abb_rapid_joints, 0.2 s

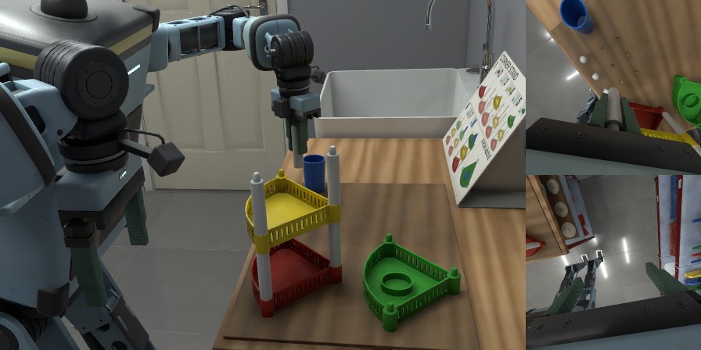R joints 113 89 -70 138 -70 107 -128, 268 -373 327, 0 0 -100, 0 -100 0, 110. L joints 99 67 -85 126 -93 90 -76, 375 298 196, 1 0 -100, 71 -71 1, 21. Torso joints 479. Base. Camera 551 -901 676, -19 89 -41, 98 18 -7
T_ROB_R: MoveAbsJ [112.7,89.2,-69.9,137.9,-69.8,107.2,-128.1], vmax, fine, tool0;
T_ROB_R: g_MoveTo 110.0;
T_ROB_L: MoveAbsJ [99.4,67.1,-85.1,126.4,-93.4,90.0,-76.0], vmax, fine, tool0;
T_ROB_L: g_MoveTo 20.9;
Set_torso [479.1];
Set_base [0.0,0.0,0.0];

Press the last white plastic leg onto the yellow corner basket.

T_ROB_R: MoveAbsJ [112.8,89.2,-69.8,137.9,-69.7,107.2,-128.2], vmax, fine, tool0;
T_ROB_L: MoveAbsJ [102.8,61.2,-83.6,128.7,-89.5,93.3,-67.8], vmax, fine, tool0;
T_ROB_L: g_MoveTo 0.0;
Set_base [0.0,-0.1,0.0];
